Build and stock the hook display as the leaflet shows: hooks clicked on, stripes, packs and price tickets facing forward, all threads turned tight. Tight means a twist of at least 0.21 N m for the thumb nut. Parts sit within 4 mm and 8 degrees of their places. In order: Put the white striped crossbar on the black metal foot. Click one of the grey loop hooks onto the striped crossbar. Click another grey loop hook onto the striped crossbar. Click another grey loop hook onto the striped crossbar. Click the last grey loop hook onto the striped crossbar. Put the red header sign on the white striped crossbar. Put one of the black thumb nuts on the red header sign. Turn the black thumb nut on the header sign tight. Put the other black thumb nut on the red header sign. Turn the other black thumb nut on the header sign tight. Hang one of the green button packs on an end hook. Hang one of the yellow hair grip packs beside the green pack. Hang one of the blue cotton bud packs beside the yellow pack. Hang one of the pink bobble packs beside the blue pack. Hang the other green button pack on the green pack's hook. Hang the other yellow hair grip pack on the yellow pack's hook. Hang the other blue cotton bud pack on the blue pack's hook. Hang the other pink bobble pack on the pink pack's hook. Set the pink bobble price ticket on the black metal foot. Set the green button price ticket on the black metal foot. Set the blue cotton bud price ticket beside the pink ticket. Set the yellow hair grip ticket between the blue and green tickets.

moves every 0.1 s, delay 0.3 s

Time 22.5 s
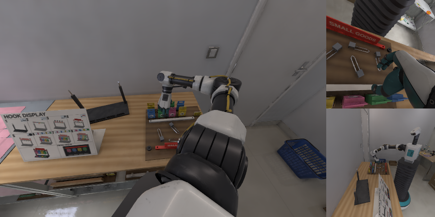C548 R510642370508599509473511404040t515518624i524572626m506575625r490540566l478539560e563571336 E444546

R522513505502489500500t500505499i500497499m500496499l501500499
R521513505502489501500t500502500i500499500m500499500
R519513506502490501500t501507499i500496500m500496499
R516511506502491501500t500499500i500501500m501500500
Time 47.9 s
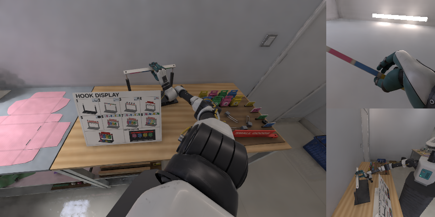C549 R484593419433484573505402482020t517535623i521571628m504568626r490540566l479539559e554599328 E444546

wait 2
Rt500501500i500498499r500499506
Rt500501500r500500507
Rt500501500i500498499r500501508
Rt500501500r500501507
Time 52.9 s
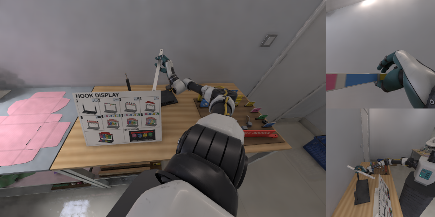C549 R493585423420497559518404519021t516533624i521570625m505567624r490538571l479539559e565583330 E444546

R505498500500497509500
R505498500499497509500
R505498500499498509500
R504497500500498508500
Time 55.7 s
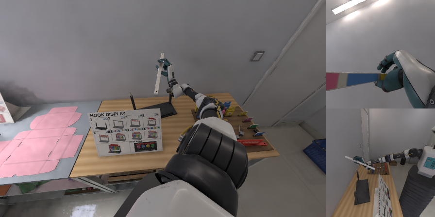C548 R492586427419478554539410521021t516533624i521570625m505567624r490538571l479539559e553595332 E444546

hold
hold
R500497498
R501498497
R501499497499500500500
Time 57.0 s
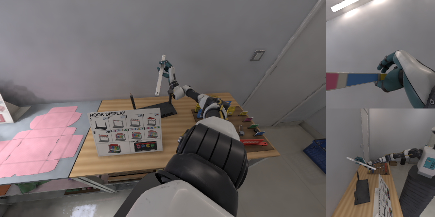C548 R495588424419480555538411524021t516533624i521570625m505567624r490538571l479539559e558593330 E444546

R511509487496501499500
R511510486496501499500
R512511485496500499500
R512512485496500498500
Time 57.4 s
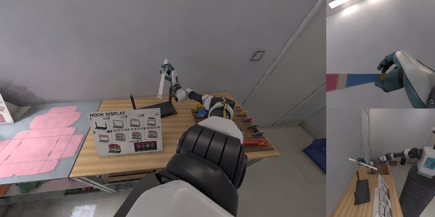C548 R499593420420485557537412528021t516533624i521570625m505567624r490538571l479539559e564590328 E444546

R512512485496501498500
R512513486495501498500
R510514488495501498500
R508515489496501498500
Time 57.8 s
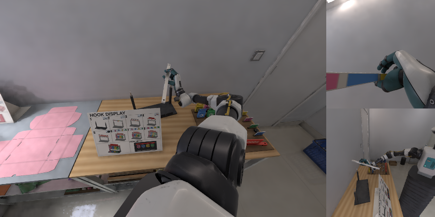C548 R505599415420490559536413533021t516533624i521570625m505567624r490538571l479539559e570584327 E444546

R505516492496500498500
R502517495496500498500
R500518498496500497500
R499517499496500497500
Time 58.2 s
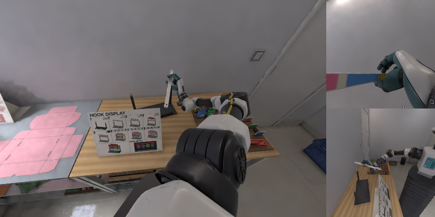C548 R509607411420496560533414539021t516533624i521570625m505567624r490538571l479539559e572582325 E444546

R499515499497500497500
R499514499497500497500
R499512499
R499510499498501498500
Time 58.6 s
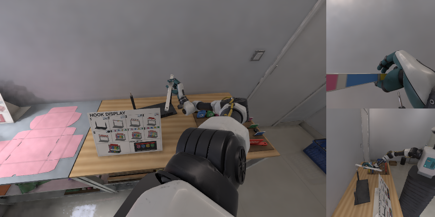C548 R509615410420502560530415543020t516533624i521570625m505567624r490538571l479539559e572588322 E444546

R498507499498501498500
R498505499498500498500
R499503499
R499501499
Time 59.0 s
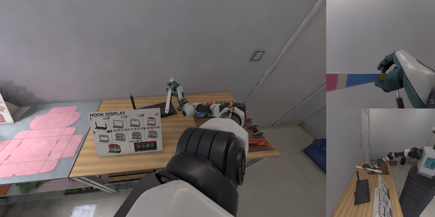C548 R509620410421506561528415545021t516533624i521570625m505567624r490538571l479539559e572592321 E444546

R499500499500500499500
hold
hold
hold
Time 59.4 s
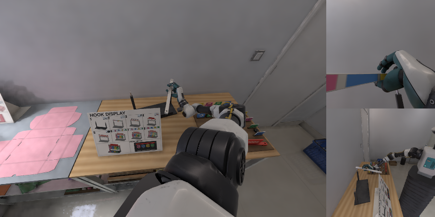C548 R509622410421507561527415546021t516533624i521570625m505567624r490538571l479539559e571593320 E444546

hold
R498498499
R497498500
hold
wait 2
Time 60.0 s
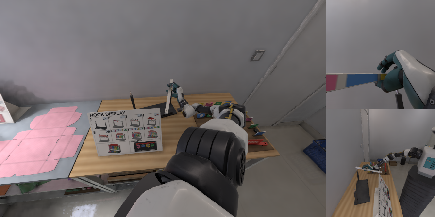C548 R508622411421507560527415546021t516533624i521570625m505567624r490538571l479539559e571593320 E444546

hold
R499499498
R499500499499500499500
R499500499498500498500
R499500499498500497500
R499501499498500497500
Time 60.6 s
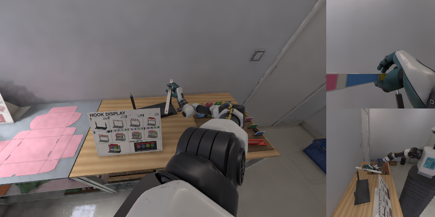C548 R508623411421508560527415546021t516533624i521570625m505567624r490538571l479539559e571593320 E444546

R499503499498500496500
R499505499498499496500
R499505499499499497500
R498504499500500498500
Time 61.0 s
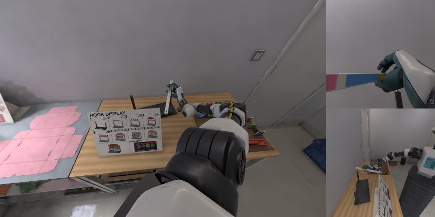C548 R508624411421513560523416549021t516533624i521570625m505567624r490538571l479539559e572591321 E444546

R498503499500500498500
hold
hold
hold
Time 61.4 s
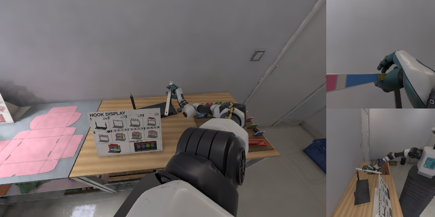C548 R508627411421516560520415549021t516533624i521570625m505567624r490538571l479539559e572592320 E444546

R499498499
R499499499
R499500499499500499500
R499501499
R499502499
R499503499
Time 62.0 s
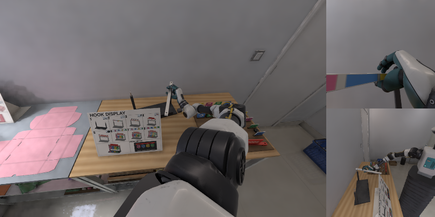C548 R508628411421517559519415550021t516533624i521570625m505567624r490538571l479539559e572592320 E444546

R499503499
R499502498
R499501498
hold
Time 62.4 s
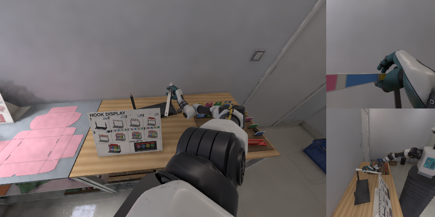C548 R508630411421518559518415550021t516533624i521570625m505567624r490538571l479539559e571594320 E444546

hold
hold
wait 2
R498500499
R498501500500500499500
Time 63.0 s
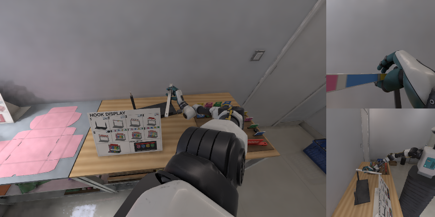C548 R508631410421518559519415550021t516533624i521570625m505567624r490538571l479539559e571595319 E444546

R499502500
R499504499500501499500
R499506499
R498505499501501499500
R499504499503500499500
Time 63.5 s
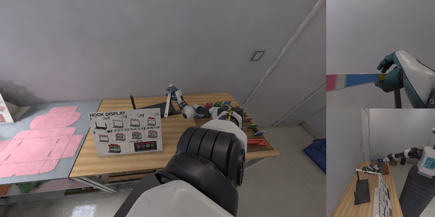C548 R508632411422518559518415550021t516533624i521570625m505567624r490538571l479539559e570597319 E444546

R499503499503500499500
R499502499503500498500
R499502499504500498500
R499502498504500499500
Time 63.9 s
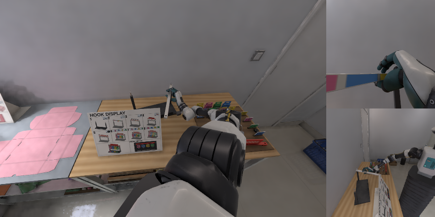C548 R508635411422517560517414547021t516533624i521570625m505567624r490538571l479539559e568600318 E444546

R498502499503500499500
R499501499502500499500
R499500499502500499500
hold
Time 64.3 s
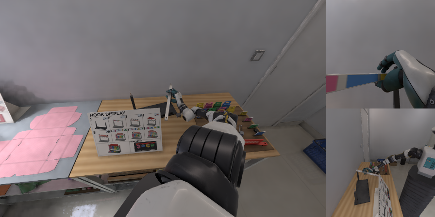C548 R508636411423515561516411542020t516533624i521570625m505567624r490538571l479539559e565603318 E444546

R499499499
hold
R499498499501500500500
hold
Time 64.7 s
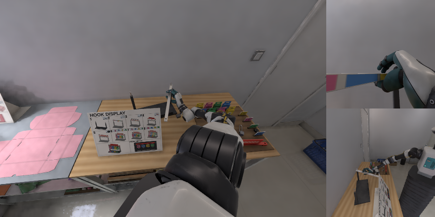C548 R508637411423515562515410540020t516533624i521570625m505567624r490538571l479539559e564604318 E444546

hold
Rm499500501
Rt500501500m500500501
Rt500499500i500501500m500501500
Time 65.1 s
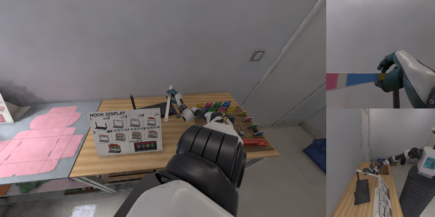C548 R508637411423514562515409539021t516533624i521570625m504567625r490538571l479539559e564605318 E444546

Rt500496500i500504500m500503499
Rt500494500i500506500m500505499
Rt500483500i501511500m501512501r500501499
Ri502506500m501509501
Rt499488500m501506501r500500498
Ri502500500m501502500r500500498
hold
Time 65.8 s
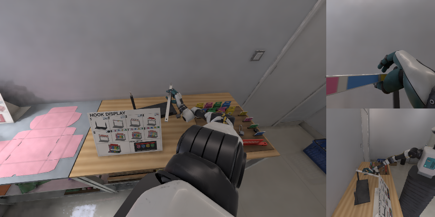C548 R508637411423514562515409540039t516522624i521578625m505575624r490538570l479539559e564604318 E444546

Rr500501499
Rr500501499
hold
Rr500501499
hold
R500499498t500505500i500495500m500495500r500501499
R509498492m500491501r500501499
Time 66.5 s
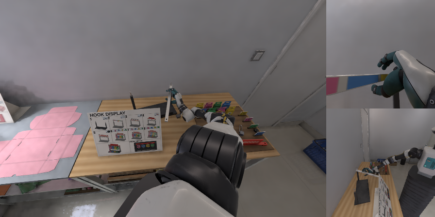C548 R508637411423514562515409540050t515514624i524579625m506579625r490539567l479539559e564604318 E444546

R521498486t500505500i500495500m500496501
R533496483499501502500t500504500i500495500m500495500
R537495484498502505500t500504500i500495500
R529492491494504513500t500504500
R520490500490507522500t500504499m500498499
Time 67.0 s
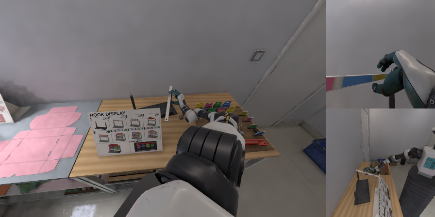C548 R517637406423514562516410540039t515519624i524574625m506573626r490540566l479539559e570601316 E444546

R514489505489508526500t501513497i499493498m500493498r500500497l500500499
R512489505489508527500t500504499i500497499m500498499r500500499l499500500
R512489505489508527500t501510498i500495499m500495499r500500497l500500498
R512490506488508526500t499494501i501504501m500504501r500500501l500500501
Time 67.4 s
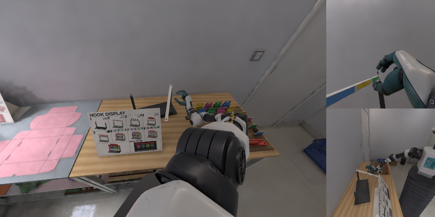C548 R527633406426501568543423548028t515525624i523569625m506569624r490540566l479539559e573599313 E444546

R511490507488508527500
R510490507489508526500t499493502
R509491507490509526500m500501501
R508492508490509527500t500499501
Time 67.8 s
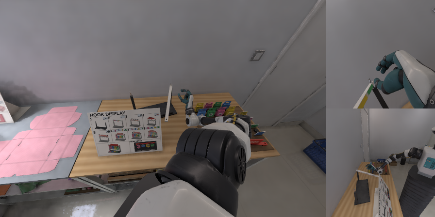C548 R534629409437487577573456552026t515527623i524568625m506569624r490540565l479539559e576598311 E444546

R507492508490509528500
R506493508490509527500
R505494508491509527500
R503495508491509527500
